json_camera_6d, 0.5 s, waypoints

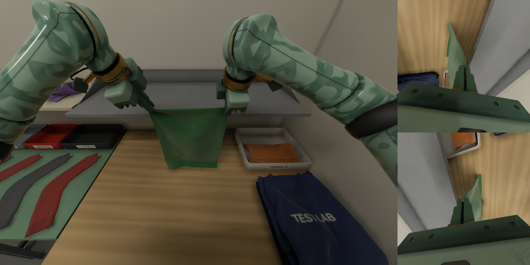R 93 -71 424, 2 40 92, 3 92 -40, 3. L -151 -81 402, 25 39 89, -2 -91 41, 3. Base. Head 0 40. Camera 610, 0 -76 -65
{"right": {"position": [0.093, -0.071, 0.424], "rotation": [0.999, -0.039, -0.003, 0.034, 0.915, -0.402], "gripper": 0.003}, "left": {"position": [-0.151, -0.081, 0.402], "rotation": [-0.968, 0.121, 0.219, -0.022, -0.914, 0.405], "gripper": 0.003}, "base": [0.000, 0.000, 0.000], "head": [-0.001, 0.699]}

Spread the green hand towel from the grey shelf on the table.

{"right": {"position": [0.095, 0.025, 0.414], "rotation": [0.999, -0.044, -0.001, 0.036, 0.845, -0.534], "gripper": 0.000}, "left": {"position": [-0.149, 0.017, 0.390], "rotation": [-0.968, 0.156, 0.197, -0.027, -0.843, 0.536], "gripper": 0.000}, "base": [0.000, 0.000, 0.000], "head": [-0.001, 0.699]}
